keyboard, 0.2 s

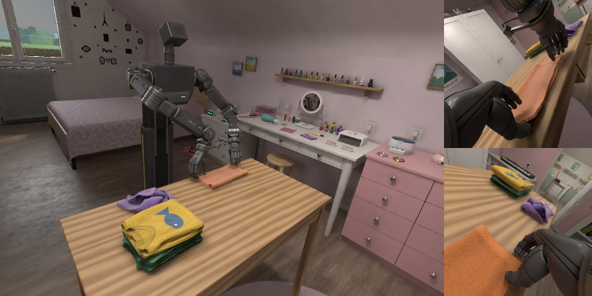R -58 559 1012, 22 97 -7, -62 8 -78, 36, tips 13 15 104, 17 64 105, 4 63 106, -11 64 102, -23 66 92. L 100 557 1167, -1 93 -38, -11 37 92, 37, tips 13 -15 104, 18 -64 105, 3 -64 105, -10 -64 102, -23 -66 92. Base. Camera 1387, 3 37 93, 100 -8 0

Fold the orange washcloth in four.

R> a4 s1 L> r2 w4 i1
